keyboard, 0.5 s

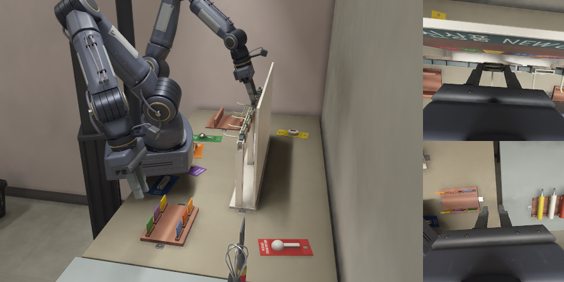R -176 494 829, 25 97 -6, -21 0 -98, 24. L 162 440 1461, 33 94 -7, -21 0 -98, 49. Base. Camera 717, 0 40 92, 100 0 0

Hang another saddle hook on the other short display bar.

L> f8 x19
